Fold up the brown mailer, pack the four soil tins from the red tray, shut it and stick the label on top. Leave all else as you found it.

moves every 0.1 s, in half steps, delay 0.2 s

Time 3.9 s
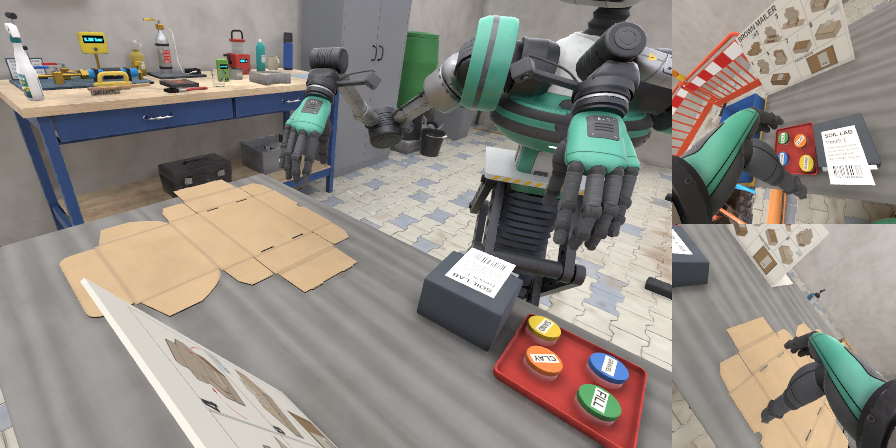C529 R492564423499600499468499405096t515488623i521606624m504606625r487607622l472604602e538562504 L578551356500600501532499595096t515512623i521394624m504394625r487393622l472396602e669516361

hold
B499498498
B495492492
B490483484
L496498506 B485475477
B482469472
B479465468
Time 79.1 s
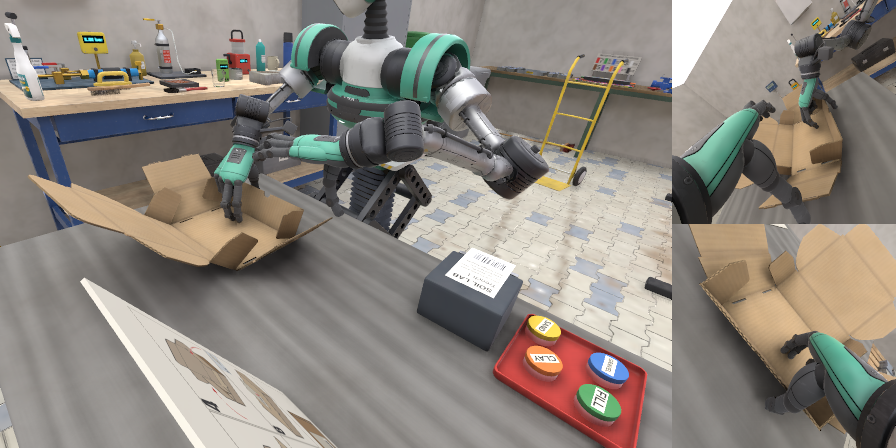C529 R453595434507600507467509406075t515502625i524592625m506591625r490540566l478539559e437573530 L487563393464591520580541457096t515535607i521371608m504371609r488371606l471380589e588554411

L459504473549436475500t500492504i500505502m500502499r500503502l500503503
Rm501517501 L459504475548434477500t500502499i500503502m500503502
L459506475546434477500t500501499r500501501
L461506475546434477500t500501500m500502502
L460508477548434477500t500493503i500505502m500502500
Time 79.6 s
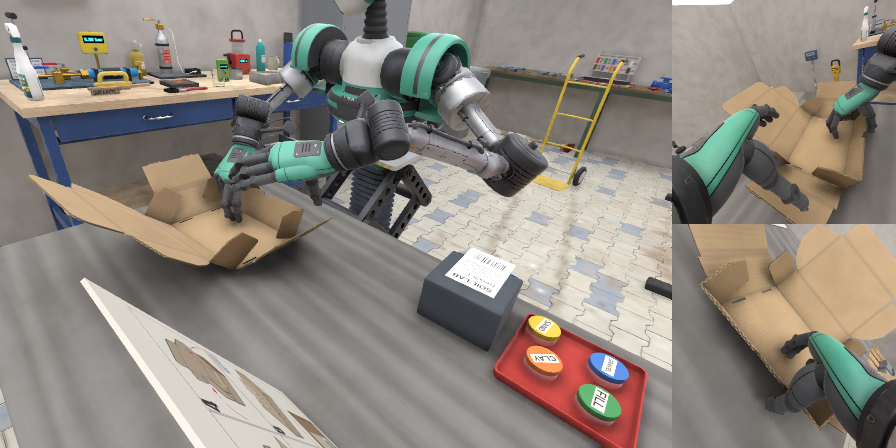C529 R453595434507600507467509406075t515502625i524592625m506591625r490540566l478539559e436573530 L478564389469587539595527517096t515523617i521382616m504381616r488381614l471384594e586552410

L460510479548434479500t501484506i500509503m500505501
L460510479548434481500t500501500i500499500m500499500
L462514481546436481500t500506498
Rm501518501 L466524483542444483500i500495498
L478544488526466491500
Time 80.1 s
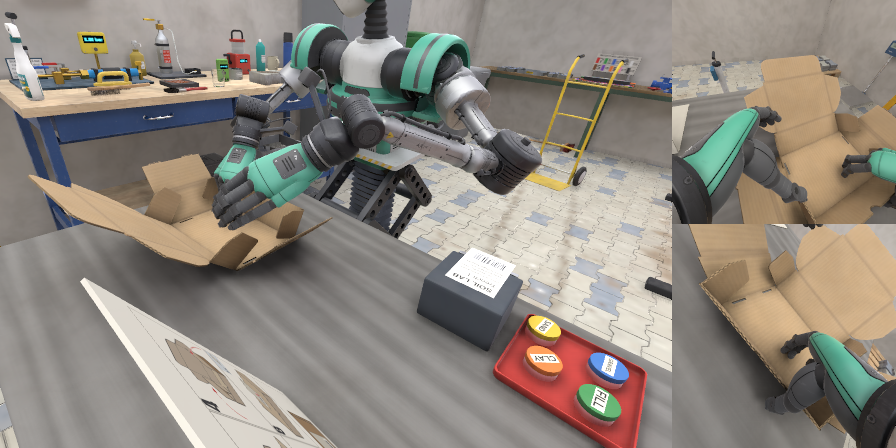C529 R453595434507600507467509406075t515502625i524592625m506591625r490540566l478539559e437573530 L468565384458574552570490571096t515515620i521388620m504385619r488382615l471385594e581551407

L490562494510486496500e502512506
L498566506e514512508
L498554514
L492534518
L488514516
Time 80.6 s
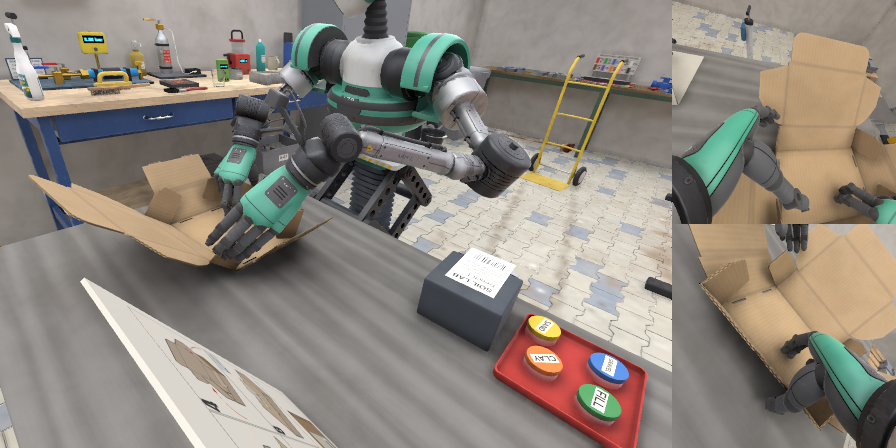C529 R453595434507600507467509406075t515502625i524592625m506591625r490540566l478539559e437573530 L463575383449567554547469583096t515524617i521383618m504382619r488382615l471385594e578553408

L494506514
Rm501519500 L504508514
L514506518498500500500
L518502520498500502500m500502501
L518500520496500504500m501502501
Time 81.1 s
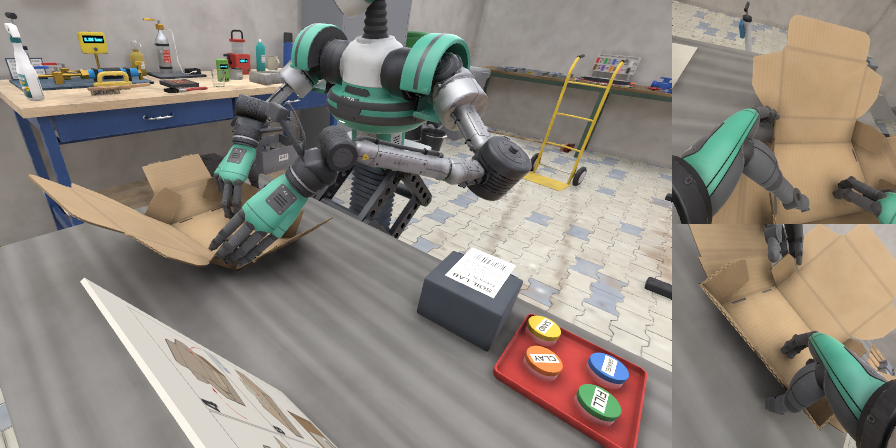C529 R453595434507600507467509406075t515502625i524592625m506591625r490540566l478539559e437573530 L463580388449568553547470583096t515524617i521383618m504381618r488382615l471385594e579554409

Rm502519500 L518504520492502506500
L518508522490502508500
L518512520490500510500m501502500
L518514520490500512500
L516518520490500510500i499501500
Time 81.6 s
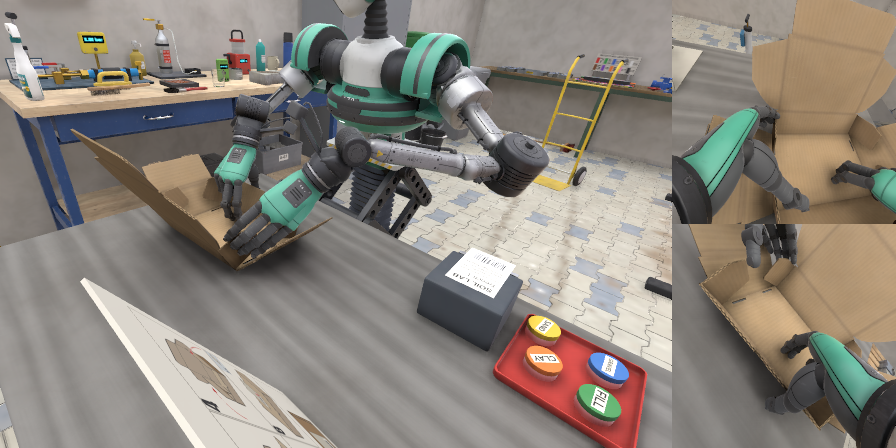C529 R453595434507600507467509406075t515502625i524592625m506592625r490540566l478539559e437573530 L468580394446569549548478585096t515524617i521382617m504382619r488382615l471385594e589553411

L508518512492502506500
Rm501519500 L500518502i499502501
hold
L496512494504500498500
Li497504502m499499500
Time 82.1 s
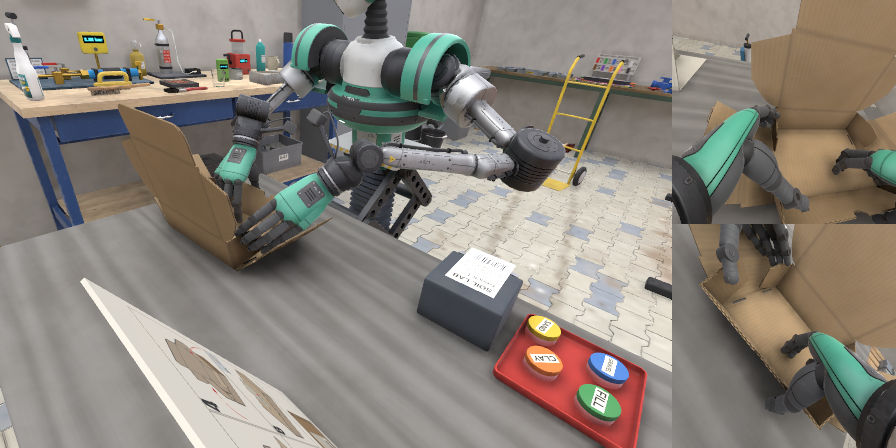C529 R453595434507600507467509406075t515502625i524592625m506592625r490540566l478539559e437573530 L471582399441568543550489586096t515524617i523382617m505383618r488382615l471385594e596551413

Rm501518500 Li496504502
R500522496 Li495505502
R506506490508496496500
R518490480506492498500 Li494505502
R535480467500486500500m502513500 Li494505502
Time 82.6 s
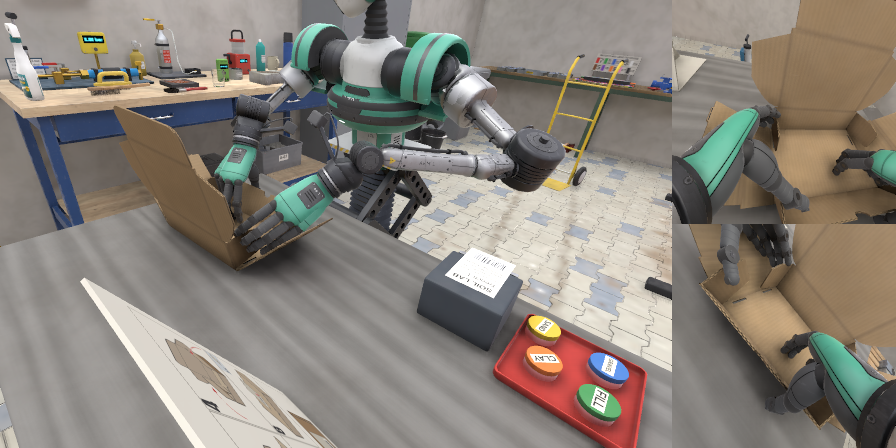C529 R453595434507599507467509406075t515502625i524592625m506592625r490540566l478539559e437573530 L471582398440568543550490586096t515524617i523381617m504383619r488382615l471385594e596551413

R547474457494482502500m500496501
R549476453494480502500m499485500 Li493506502
R545482451494478502500m499485500
R539486449496474500500m499490499
R529490449498476498500 Li493505502
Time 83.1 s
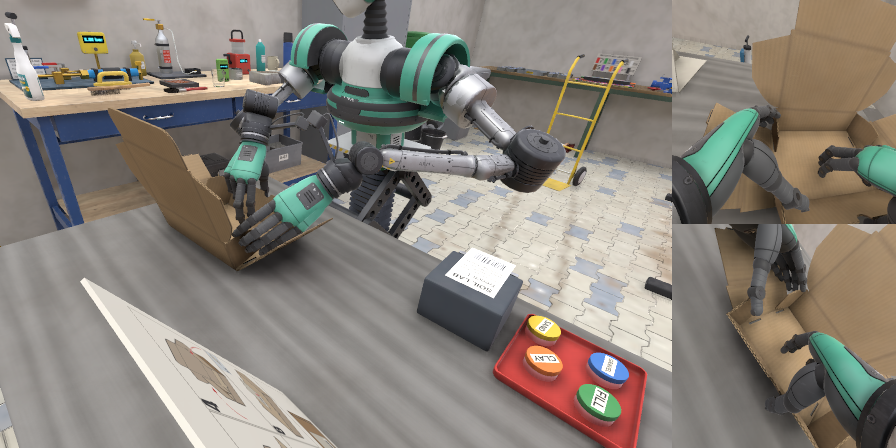C529 R462590426505600507479508403080t515502625i524592625m507602626r490540566l478539559e439571521 L471582398440568543550490586096t515524617i523382617m504383619r488382615l471385594e596551413

R505488454498484498500
R491490470
hold
R496500496t500504500 Li493506501
Rt500505500
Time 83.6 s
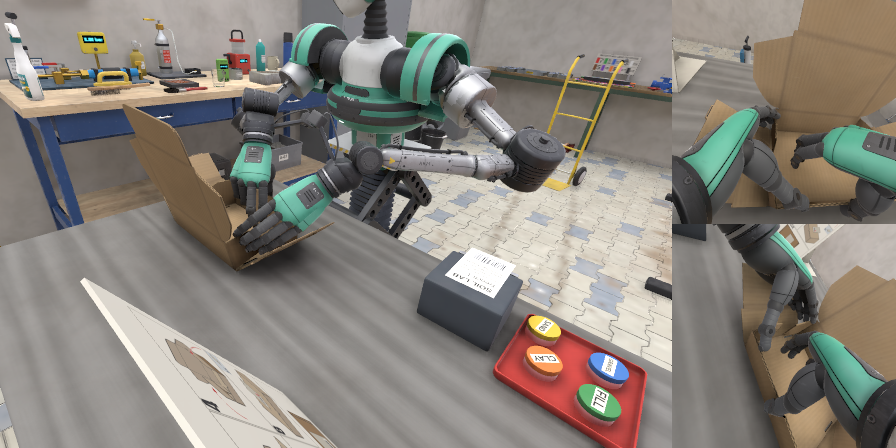C529 R467587415505600506495506400078t515499624i524592625m506592625r490540566l478539559e442567512 L471582398440568542550490586096t515524617i522383617m504383619r488382615l471385594e596551413

R500500498t500506500 L500500498500500500500
hold
Rt500506501 L498502498m501500500
Li497502501
hold
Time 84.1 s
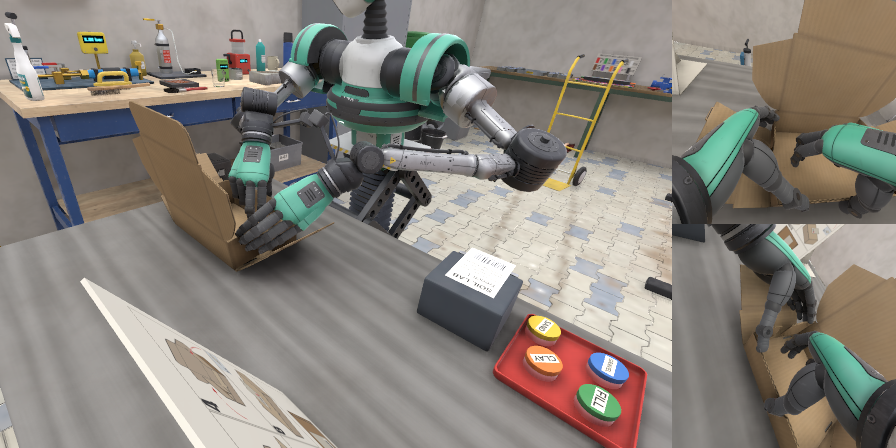C529 R467586414505600505495506400076t516501624i524592625m506592625r490540566l478539559e442567512 L471582398439568541550492586096t515524617i518386618m503382619r488382615l471385594e597550413

R498500498t499504500 L500508502506500496500i498501501
R496498494 L500516504510500494500
R494498492 L502522510i499501501m501501501
L510526520502500498500i498502501
L512528522496500502500
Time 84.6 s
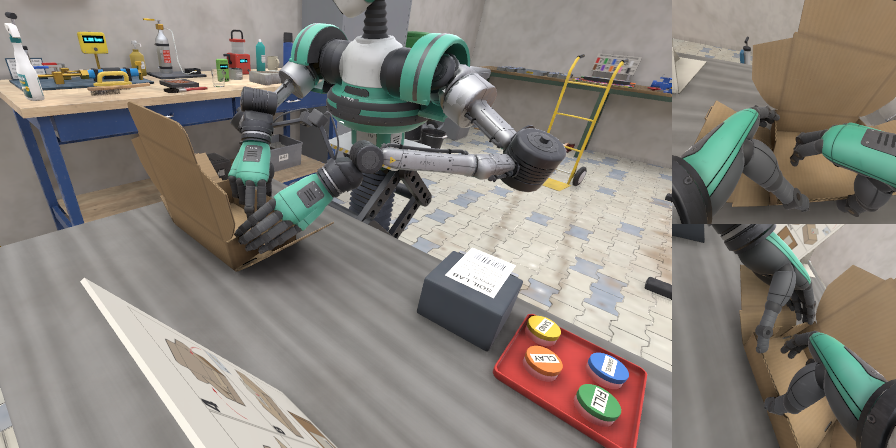C529 R466586414505600505495505400075t516502624i524592625m506592625r490540566l478539559e442567511 L471582398440568543550490586096t515524617i520384618m504382618r488382615l471385594e596550413

L508528514494500504500i495506502
Rt499505501 L504526504494500506500
L500526500492500506500i494507503
Rt499505501 L500524500494500504500
Li493507503
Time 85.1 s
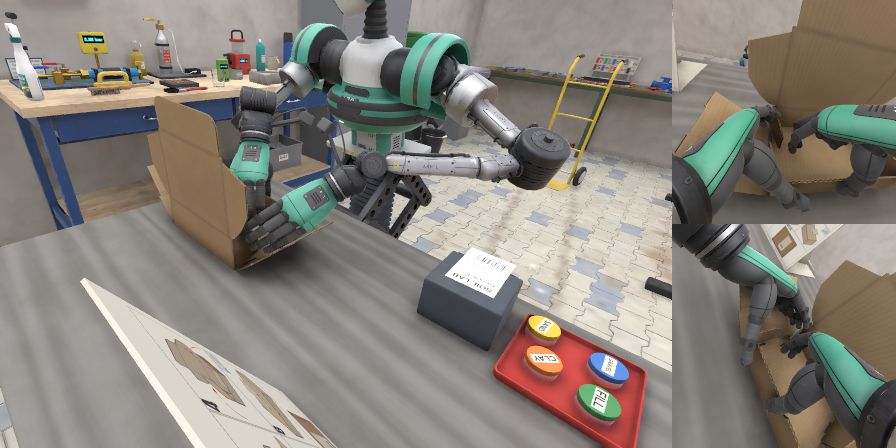C529 R466586414505600505495505400076t515501624i524592625m506592625r490540566l478539559e442566511 L473585401436567538550499586096t515524617i523381617m505383619r488382615l471385594e600550415

Li493508503
Rt499505500 Li492509503
hold
R500488504t499500500i499495500m500495500 Li492509503
R502464516t500497500i499489500m500489500
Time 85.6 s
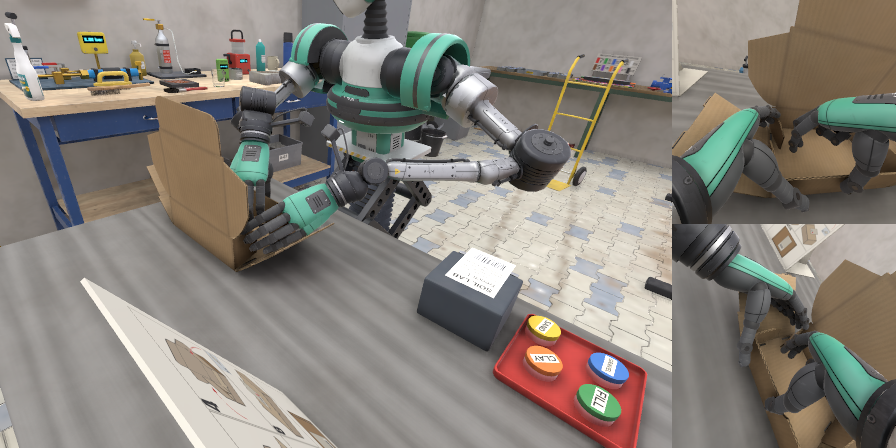C529 R466586414505600505495505400075t515502625i524592625m506592625r490540566l478539559e442566511 L472586401433566535551506586096t515524617i523381617m505383619r488382615l471385594e601551416

R491446534500498500500i500488500m500488500
R471446553496496498500i500488500m500488500 Li492509503
R451452567490494494500t500510500i500498500m500498499r500500499 Lt500499500
R438456577484492492500t500501500i500499500m500499500r500501500
R434456583480488492500t500504500i500498500m500498500
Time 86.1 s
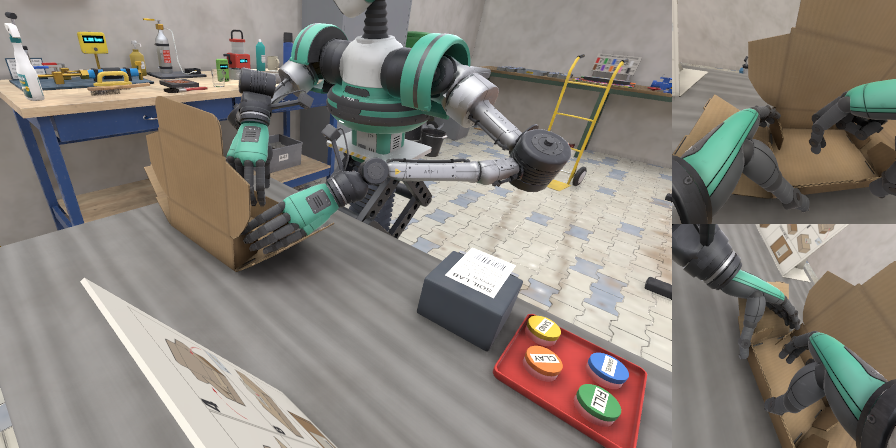C529 R464577420505600503496504400063t515501625i524579625m506579625r490540566l478539559e439565515 L473586401433566535551506586096t515524617i522382617m505383619r488382615l471385594e601551416

R434460585478488492500t500506500 L500516500i492509503
R432464583478486492500t500510500 Li492510503
R426472580476486491500t500511500i500499500
R416484576476486493500t500509499i500494499m500495499r500500499
R409496568476486495500t502523495i499487497m500488496r500500497l501500498 Lm499500499
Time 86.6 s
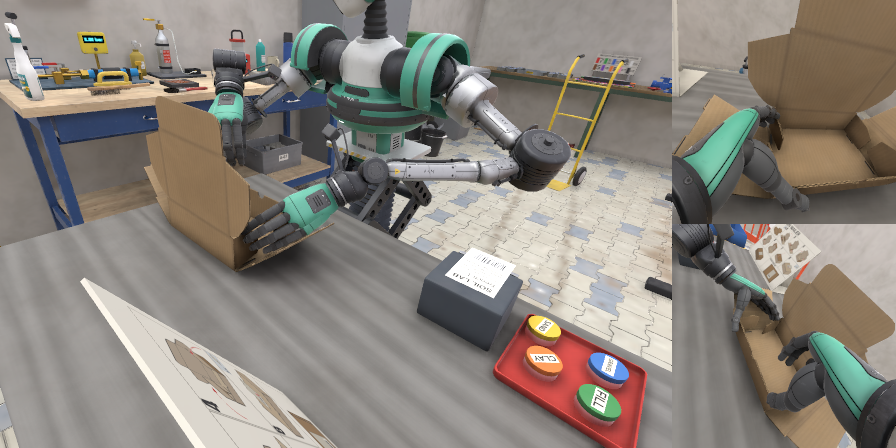C529 R448565440512598486505485401050t515511625i524576626m506576625r490541566l478539559e430569539 L472586401433566534551506586096t515524617i521382617m504383619r488382615l471385594e601551416

R403508558476486495500t500501500i500501500m500501501r500499500l501500500 Lt499499500
R399518550476486495500 Li492511503
R397528542478486498500
R397536532478486500500m500502500l500500501
R404548518476484499500t500499500
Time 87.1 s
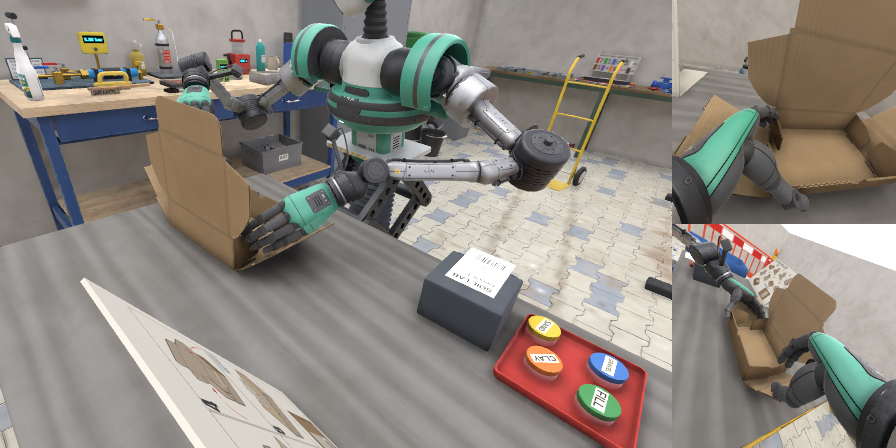C529 R425564457518592466516463408036t515522624i523573625m506573625r490540565l479539559e431571563 L472586401433566534550506586096t515523616i521382617m504383618r488382615l471385594e601552416

R412562500472480501500 Li493511504
R434570479472480501500 Li493512504
R473566459474482503500
R501550456482488504500 Lt500499500
R509524472492494504500 Li493512505
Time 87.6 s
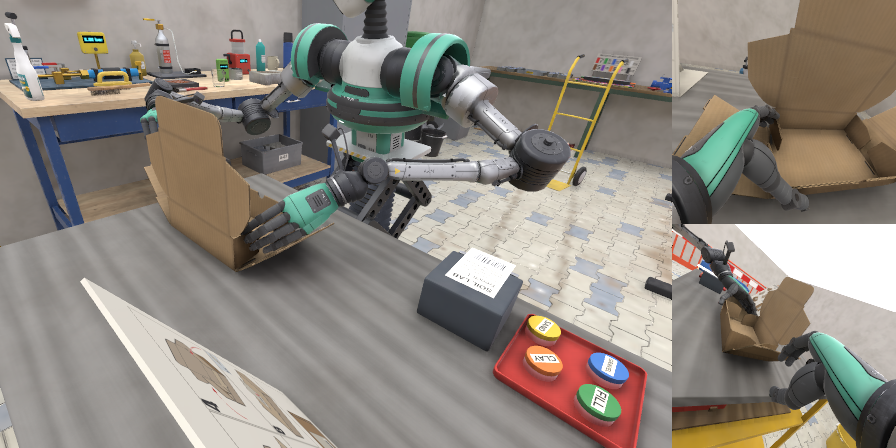C529 R402577460525582449528443423041t515518625i524575625m506575625r490540566l479539560e434575560 L472586401433566534550506586096t515523616i521382617m504383618r488382615l471385594e601552416

R502506490498498502500 Lt501499501
Lt501500501
Li493512504
R504498492500500498500t500506500i500495500m500495500 Lt499499500
R512490478496496496500
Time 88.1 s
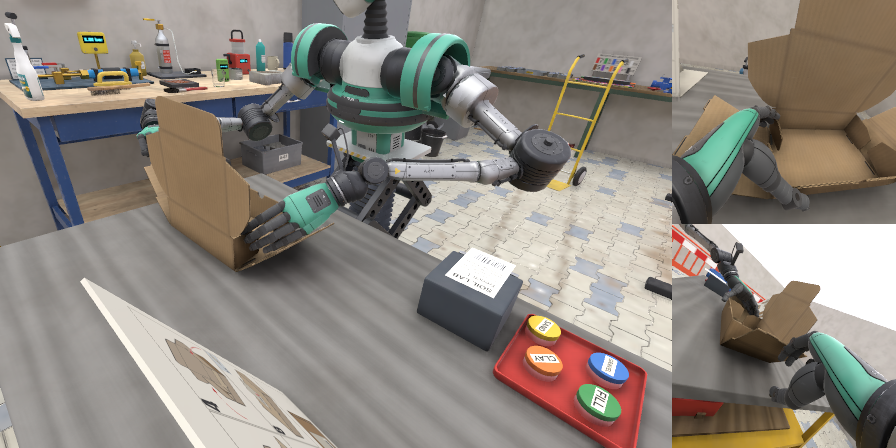C529 R403583454527578443534437430041t515518625i524575625m506575625r490540566l479539560e436577553 L472586401433566534550507586096t516523617i521383618m504383618r488382615l471385594e601552416

R521482464492492496500t500505500i500495500m500495500
R523480458490492496500t500503500i500499500m500499500 Li494513504
R527478457490490494500t501514497i499494499m500494498r500501498l500500498
R537476455488486492500t502526492i499488497m500488496r500500497l500500497 Lt499500501
R543478451486482492500t502526490i499486496m500487495r500500497l501500497
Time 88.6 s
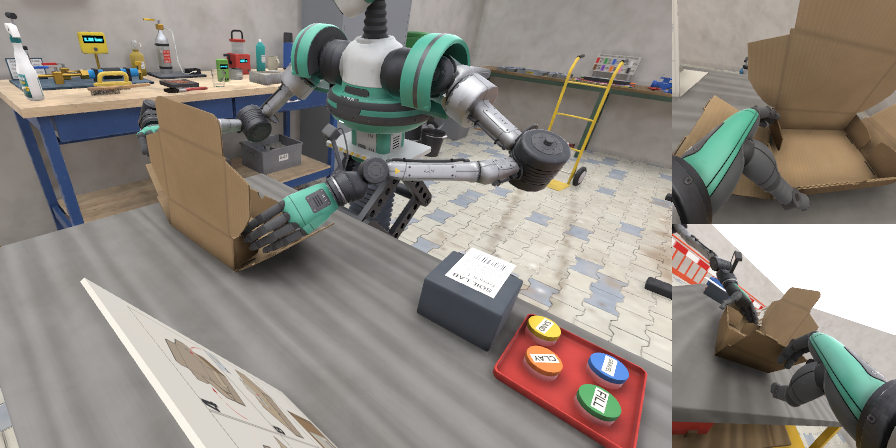C529 R407580448532574441535433434030t515524625i524569625m506569625r490540566l479539560e436577548 L472586401433566534550507586096t516523617i521383618m504383618r488382615l471385594e601552416

R549484449488480494500t499489503i501504502m500504503r500500502l500500502
R549494451494480496500i501509503m501511505r500500502l500500502 Lt499499500
R551504457504480504500m501513505
R551512465514480512500m500508502r500500501l500500501
R551520471524480522500
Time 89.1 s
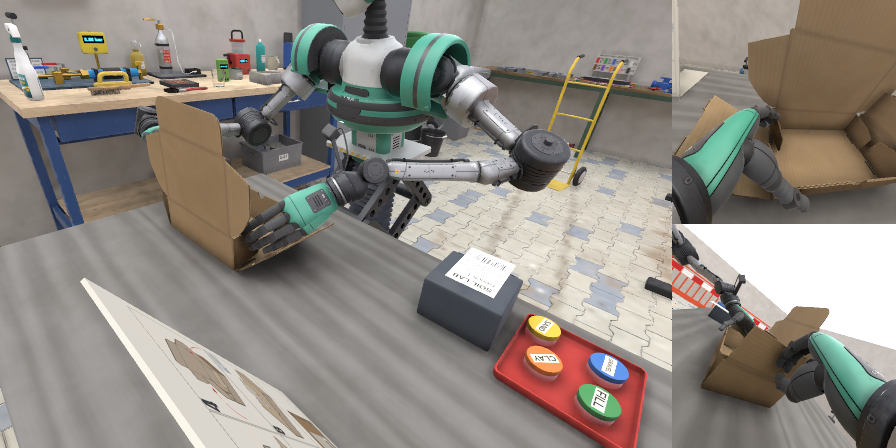C529 R418575436545567441540425447016t515533623i524565625m506564625r490540565l479539559e438576536 L472586401433566534550507586096t515524617i521383618m504383618r488382615l471385594e601552416

R544528477531482529500m500502500
R532534481535486535500i501502500m500501500
R520534484537490537500
R514528488537490539500i500502500m500499500 Lt500499501
R510524490537492541500
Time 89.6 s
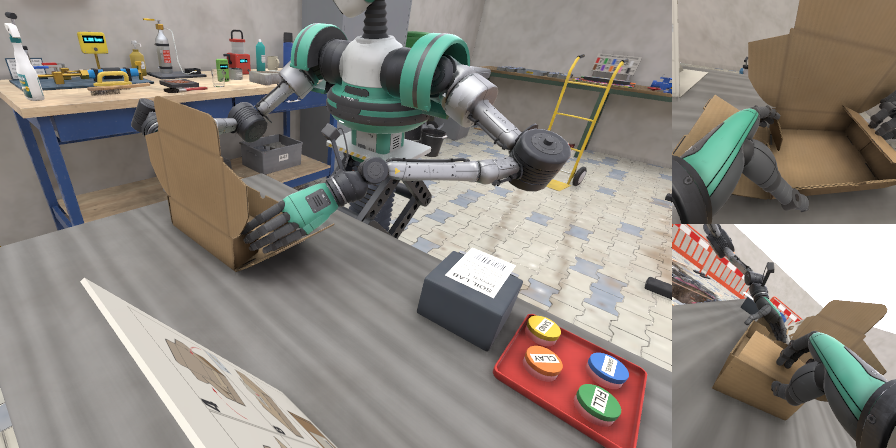C529 R429580430538585463562447442027t515526625i524567625m506571626r490540566l479539560e435570528 L472586401433566534550506586096t515524617i521383617m504383618r488382615l471385594e601551416

R508524492537496543500m501498500
R508524492537498543500m501497500
R506524492537500543500i500499501m500497500
R504530494531500539500t500502499m500497500
R502542496523500528500t500503499
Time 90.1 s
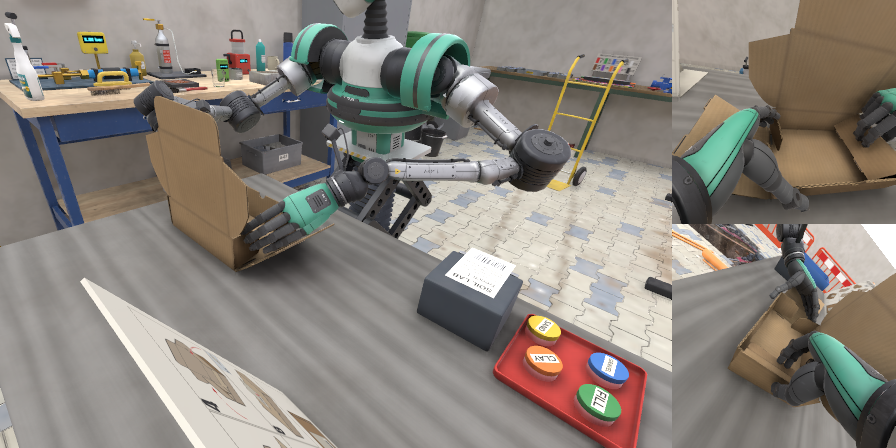C529 R432586429506600495576492436029t515525625i524569625m507570626r490540566l479539560e432561520 L472586401433566534550506586096t515524617i521383617m504383618r488382615l471385594e601552416

R500544498516500516500m500498499
R498526498i500499499 Lt500498500i493513504
Ri500498499
Rm499499500 Lt500499500
Rt501503500
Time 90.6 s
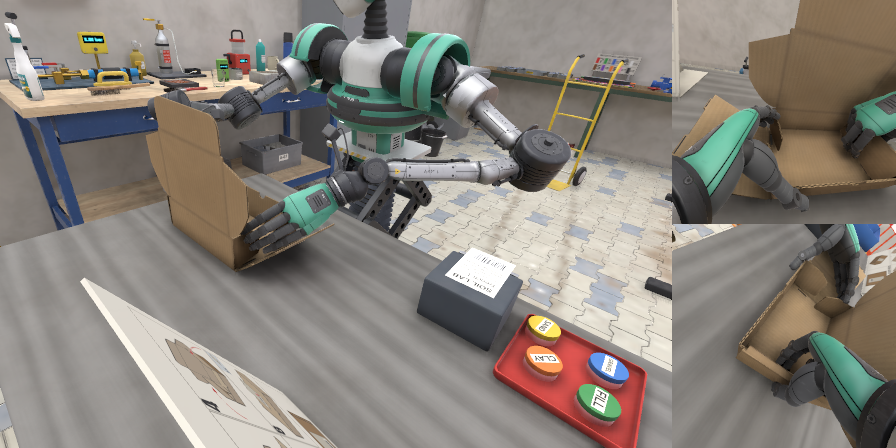C529 R432594429484598514575521437027t515526624i524568626m507567625r490540566l479539560e433558514 L472586401433566534550507586096t515523617i521383617m504383618r488382615l471385594e601551416

R498502500t501512497i499493498m499495498r500500499l500500499
R500504502t503527491i498486496m500488495r500500497l501500497
R500506504500502500500t504538483i498481493m500482492
R502504504i498487495m500487494r500500497l501501497
R504504500t504535483i499493498m499492497r500500497
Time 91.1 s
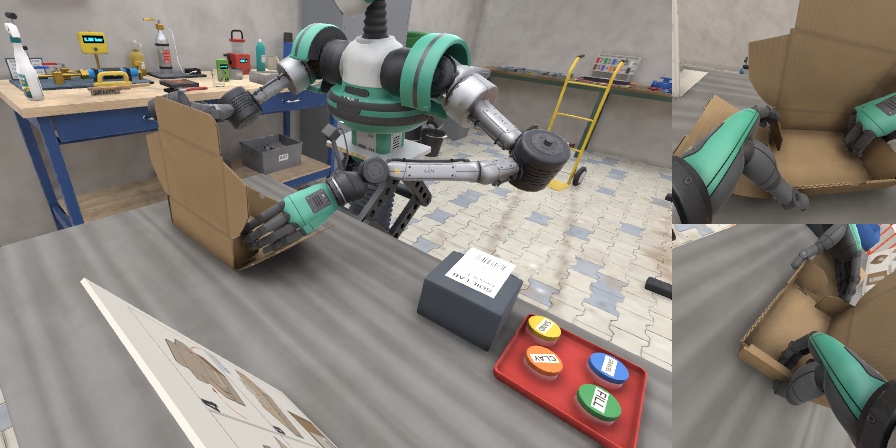C529 R431595430484598514575521437012t515531623i522558623m506558622r490541565l479539558e433558515 L472586401433566534550507586096t515523617i521383618m504383618r488382615l471385594e601551416

Rm499494498r500500497l500500498
Rm499493498l500500498
Rr500500497l500500498 Lt500501500
R502504498500502500500m500493497l500501498 Lt501501500
R502502498502502502500r500500497l500501498
R502500498504502506500i500495498m500492496r500500497l500501498
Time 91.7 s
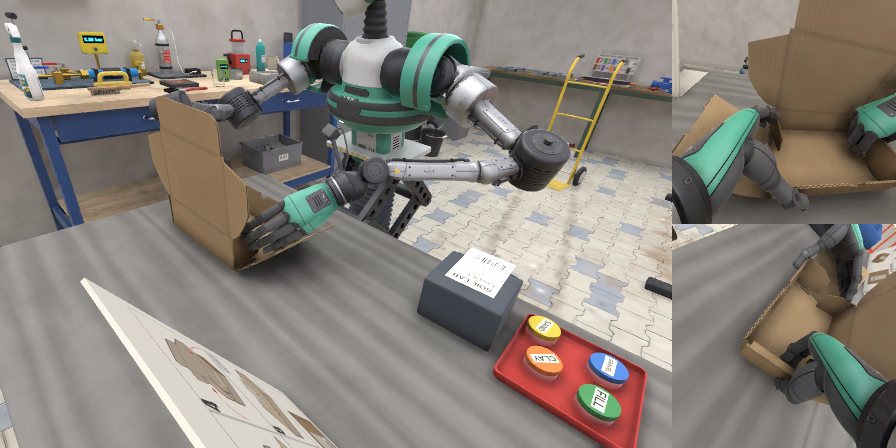C529 R431595430484598515574522437004t515534623i522554622m505553620r490543563l479540555e433558516 L472586401433566534550507586096t515523617i521383618m504383618r488382615l471385594e601551416

R502504498508500510500r500500497l500501498
R502506496512500514500m499491495r500500497
R504508496514500514500m499490495 Lt500499500
R502508496512500512500t504532483r500501497l500500499
R502508496 Lt499500500
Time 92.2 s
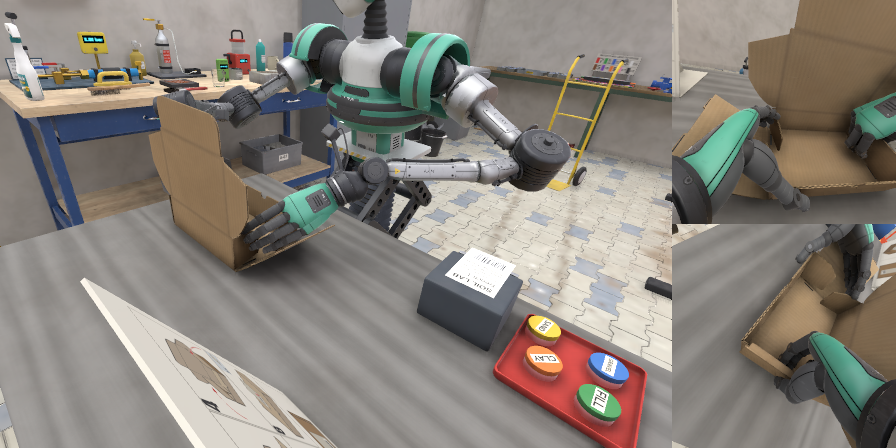C529 R431594431477595520572530438005t515535623i523555622m506555621r490543560l478542552e433557513 L472586401433566534550507586096t516524617i521383618m504383618r488382615l471385594e601552416

hold
Rt503532484i499494498m500489495r500499498
hold
R502508496504500504500
hold
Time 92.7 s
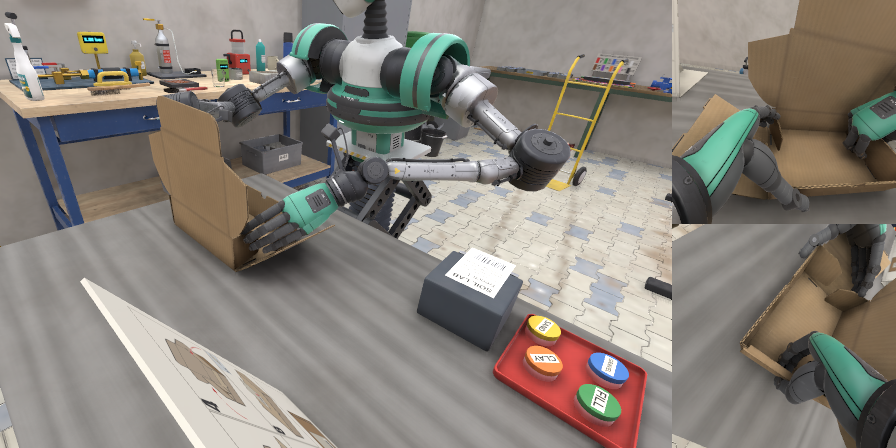C529 R431595430474594523571535439005t515535623i523555622m506556620r490544556l478542551e434556512 L472586401433566534550507586096t515524617i521383617m504383618r488382615l471385594e601552416

R502506498t501519493i499497499m499493497 Lt499499500
Rt500502500i500499500m500499500
Rt500499500i500501500m500501500
Rt500499499i500502500m500502500
Rt500500499i500503500m500503500
R500504498t500499499i500503500m500503500
Rt500498500i501504501m500503501
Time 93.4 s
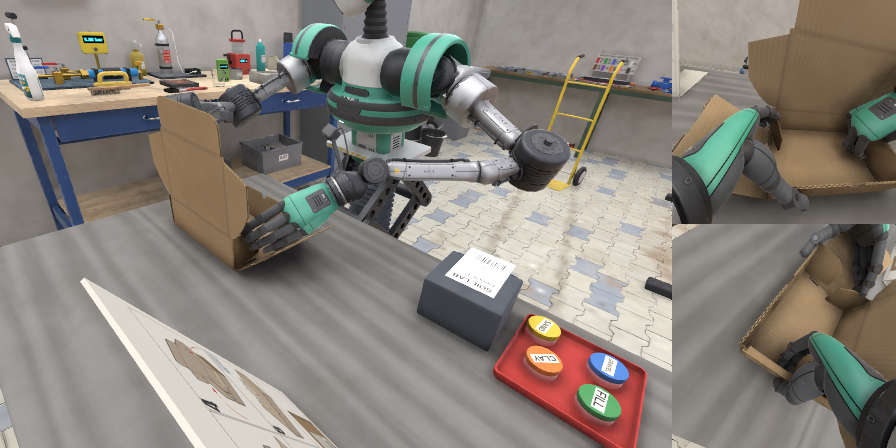C529 R431595430473593524571536439010t515532623i523556622m506556620r490543556l478542551e434556512 L472586401433566534550507586096t515523617i521383617m504383618r488382615l471385594e601552416

Rt500498500m500501500
R500494498500500500500i500502500
R498482498496500496500i500501500
R498470500492500492500m500499500
R498466500492500490500i500499500 Lt500500501
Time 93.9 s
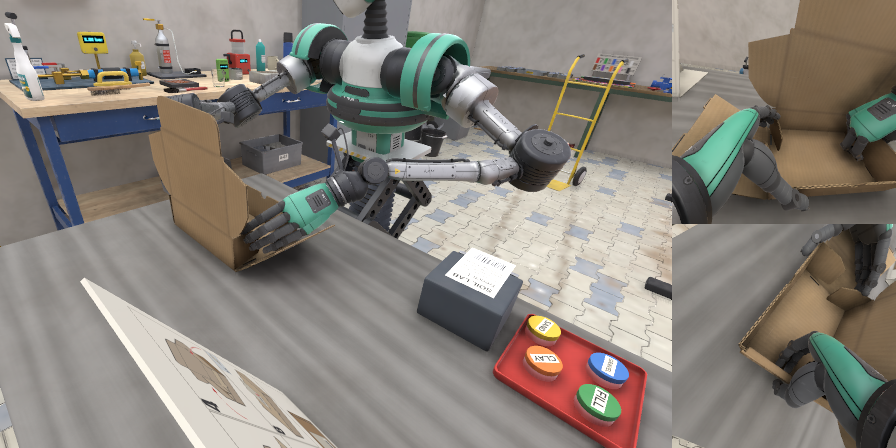C529 R432595430472593525570537440017t515529622i524562623m506560621r490543556l478542551e434555511 L472586401433566534550507586096t515523617i521383618m504383618r488382615l471385594e601552416

R496472502490500488500
R494484502482500484500m500498499
R494496506474500479500
R492500508472500479500m500497499e487528546
R492502506478500484500i500498499 Li493512504
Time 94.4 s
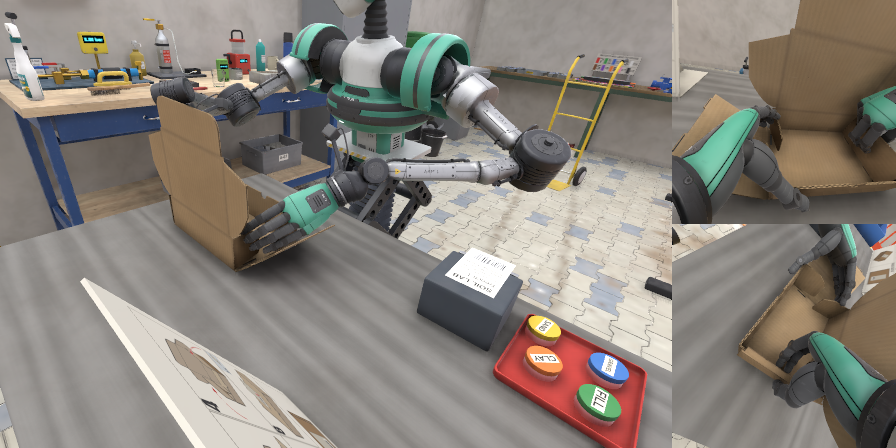C529 R432588430481597515574524437017t515529622i524562623m506560621r490543556l478542551e432556515 L472586401433566534550507586096t515524617i521383618m504383618r488382615l471385594e601552416

R494502502488500490500
hold
Rm500497499
Ri499498500
R498502500496500498500t500501502i500507503m500507504r500497510l501497509
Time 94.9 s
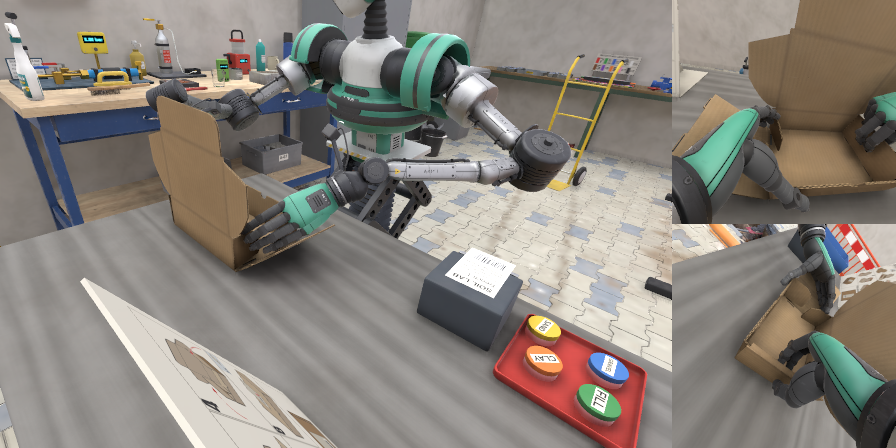C529 R431588431493600499575505434017t515529622i524561623m506560621r490543556l478542551e430561522 L472586401433566534550507586096t515524617i521383617m504383618r488382615l471385594e601552416

R496504502486500494500 Lt499498500
R496508504478500492500t500502501m500506503
R496512506476500489500t500505500i500502500
R498510504480500492500t500505500r500500501
Rt500504500
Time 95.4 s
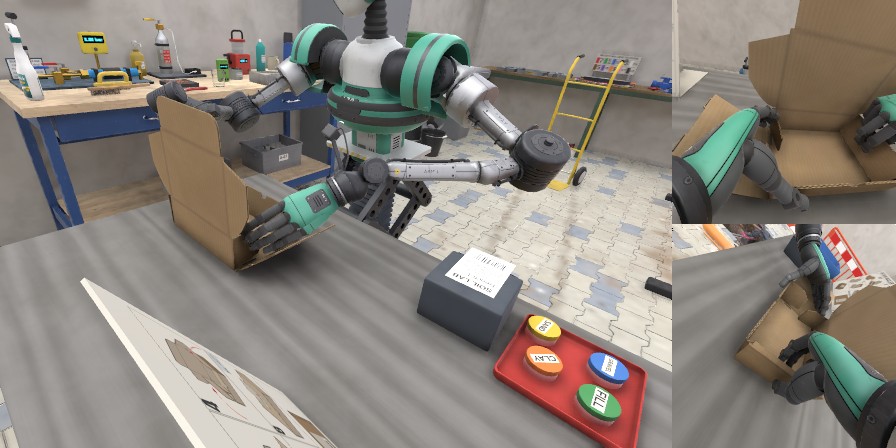C529 R431588431496600491575497434023t515530624i524568626m506567625r490540565l479538559e430564526 L472586401433566534550507586096t515523617i521383617m504383618r488382615l471385594e601552416

Rt500504500 Lt500499500
Rt500501500i500499500
Rt500505498i500497499m500497499r500500499l500501499
Rt501510496i499494499m500494498r500500497l501500497
Rt501511496l501500497 Lt500501500
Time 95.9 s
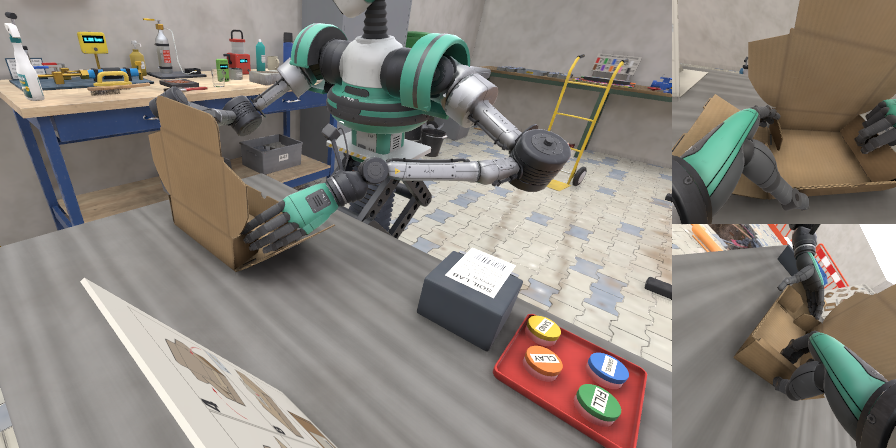C529 R431589431500598482575488435019t515534625i524569625m506567625r490540566l479539559e431567530 L472586401433566534550506586096t516522617i521383617m504383618r488382615l471385594e601552416

Rr500500497l501500497
Rt501510497r500500497l500500497
Rt501516495i500495499m500494498r500500497 Lt499500500
Rt503527487i499488496m499488495r500500497l500501498 Lt499500500
Rt505534482i498485494m499485493r500501497l500501498
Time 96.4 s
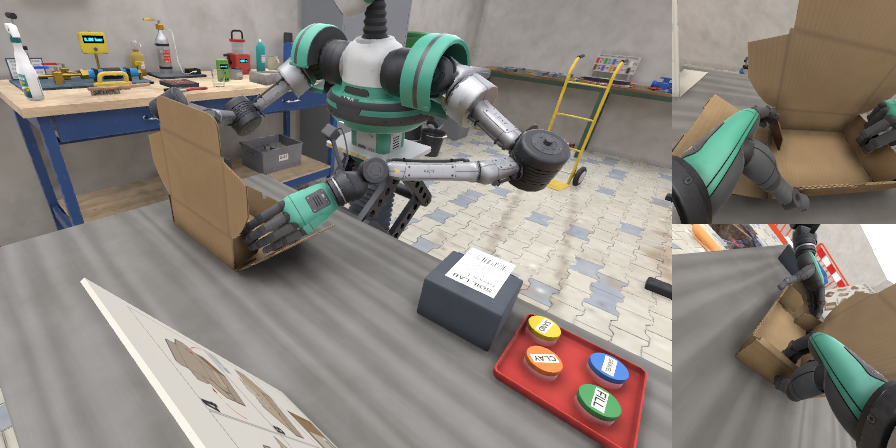C529 R430590432500598482575489435012t515537623i523565625m506564624r490540561l479539555e431567530 L472586401433566534550507586096t516523617i521383617m504383618r488382615l471385594e601552416

R502498494498500498500t504532482i498489495
Rt504533482i499489496m500489495r500501498l500501498
Rr499501498
Rl500501499
Rm499488495r500501499l500501499
